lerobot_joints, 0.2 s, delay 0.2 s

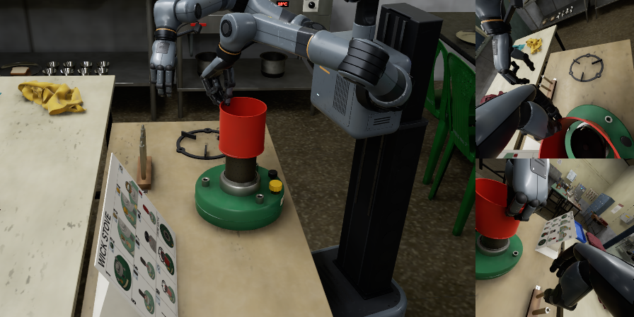R joints 97 76 -78 102 120 -59 -16, 596 -149 307, -2 -1 -100, 50 87 -1, 33, tips 17 22 123, 26 72 125, 6 72 125, -13 40 67. L joints 115 61 -84 114 114 -68 16, 480 6 320, -13 28 -95, -49 82 30, 0, tips 16 -40 123, 24 -54 125, 6 -54 124, -13 -42 57. Torso joints 576. Camera 1021 1336 976, -35 -79 -51, -92 38 4
{"right_j1.pos": 97.2, "right_j2.pos": 76.3, "right_j3.pos": -78.5, "right_j4.pos": 101.5, "right_j5.pos": 119.9, "right_j6.pos": -59.4, "right_j7.pos": -16.1, "right_grip.pos": 34, "right_thumb_x.pos": 16.6, "right_thumb_y.pos": 22.4, "right_thumb_z.pos": 123.3, "right_index_x.pos": 25.8, "right_index_y.pos": 71.7, "right_index_z.pos": 125.0, "right_middle_x.pos": 5.6, "right_middle_y.pos": 71.6, "right_middle_z.pos": 124.8, "right_ring_x.pos": -13.1, "right_ring_y.pos": 39.9, "right_ring_z.pos": 66.6, "left_j1.pos": 115.3, "left_j2.pos": 60.6, "left_j3.pos": -84.3, "left_j4.pos": 114.0, "left_j5.pos": 114.1, "left_j6.pos": -68.1, "left_j7.pos": 16.5, "left_grip.pos": 0, "left_thumb_x.pos": 16.1, "left_thumb_y.pos": -40.3, "left_thumb_z.pos": 123.4, "left_index_x.pos": 24.1, "left_index_y.pos": -53.8, "left_index_z.pos": 124.8, "left_middle_x.pos": 5.6, "left_middle_y.pos": -53.8, "left_middle_z.pos": 124.0, "left_ring_x.pos": -13.5, "left_ring_y.pos": -42.0, "left_ring_z.pos": 57.1, "t1.pos": 576.4}

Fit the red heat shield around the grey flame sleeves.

{"right_j1.pos": 97.3, "right_j2.pos": 76.3, "right_j3.pos": -78.4, "right_j4.pos": 101.5, "right_j5.pos": 119.9, "right_j6.pos": -59.5, "right_j7.pos": -16.2, "right_grip.pos": 34, "right_thumb_x.pos": 16.7, "right_thumb_y.pos": 22.2, "right_thumb_z.pos": 123.3, "right_index_x.pos": 25.4, "right_index_y.pos": 71.8, "right_index_z.pos": 124.9, "right_middle_x.pos": 5.6, "right_middle_y.pos": 71.6, "right_middle_z.pos": 124.8, "right_ring_x.pos": -13.1, "right_ring_y.pos": 39.9, "right_ring_z.pos": 66.7, "left_j1.pos": 112.9, "left_j2.pos": 60.2, "left_j3.pos": -88.6, "left_j4.pos": 117.6, "left_j5.pos": 109.1, "left_j6.pos": -62.6, "left_j7.pos": 18.5, "left_grip.pos": 0, "left_thumb_x.pos": 20.6, "left_thumb_y.pos": -68.7, "left_thumb_z.pos": 109.9, "left_index_x.pos": 23.1, "left_index_y.pos": -38.5, "left_index_z.pos": 118.1, "left_middle_x.pos": 5.6, "left_middle_y.pos": -41.7, "left_middle_z.pos": 117.6, "left_ring_x.pos": -13.2, "left_ring_y.pos": -41.2, "left_ring_z.pos": 57.6, "t1.pos": 575.8}
